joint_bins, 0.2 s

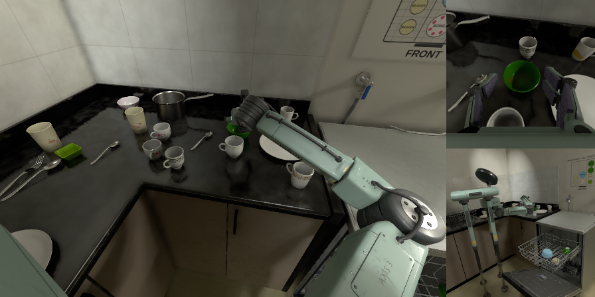R joints 26 87 -75 110 50 -69 -127, 807 321 971, 69 45 -57, 54 -84 0, 86. Torso joints 605. Base. Head 32 39. Camera 229 45 1346, 66 41 -63, 52 -85 0

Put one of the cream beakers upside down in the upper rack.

110 130 126 126 116 124 140 183 128 128 128 128 128 128
